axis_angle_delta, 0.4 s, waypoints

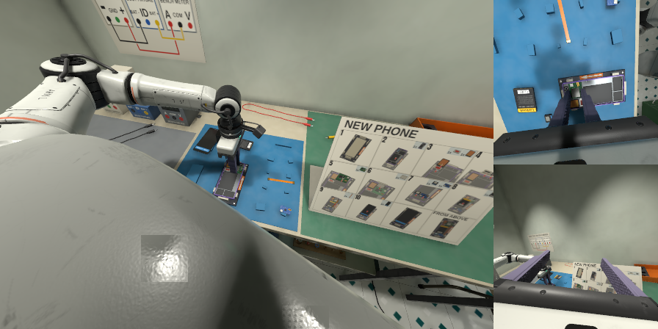R 314 -279 470, 69 72 -7, 67 -67 -31, 128. L 395 281 37, 0 -1 -100, -93 -36 1, 25. Base. Head 35 53. Camera 130 42 524, 49 34 -80, 58 -82 0

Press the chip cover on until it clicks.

left position: 0.0 0.0 0.7
base: 0.0 0.0 0.0
head: -0.1 0.0
